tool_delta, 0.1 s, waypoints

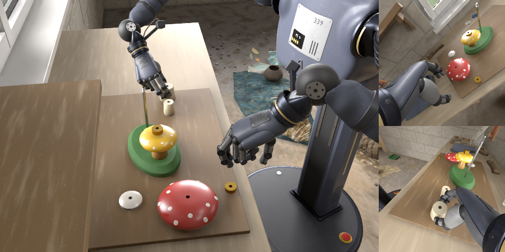R -86 740 1086, 47 88 4, 9 0 -100, 38, tips 15 21 124, 24 74 125, 6 75 125, -10 41 57, -22 41 52. L 112 577 587, 0 100 0, 100 0 -1, 54, tips 15 -12 124, 23 -81 125, 6 -81 126, -10 -40 66, -21 -39 59. Base. Camera 793, -1 64 77, 100 1 0

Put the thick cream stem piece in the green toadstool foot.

R507503487500500500486t503533490i498483496m499484495r500502499l500501499 L501500500500500500501t499501500i500500500m499499500r500500499l500500499 B500500500
